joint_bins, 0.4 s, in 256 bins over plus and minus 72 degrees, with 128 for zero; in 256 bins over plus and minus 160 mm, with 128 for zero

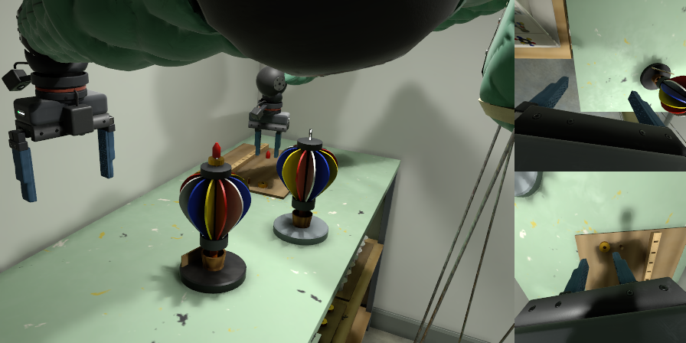R joints 70 34 -100 96 71 -71 -47, 738 -97 129, 0 0 -100, 92 40 0, 45. L joints -4 81 -9 112 77 -82 23, 579 620 291, 0 0 -100, 0 -100 0, 110. Torso joints 928. Base. Camera 14 948 547, 55 -76 -35, -80 -60 6

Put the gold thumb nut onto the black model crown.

125 125 125 118 128 135 97 104 128 128 128 128 128 128 128 255 128 128 128 128
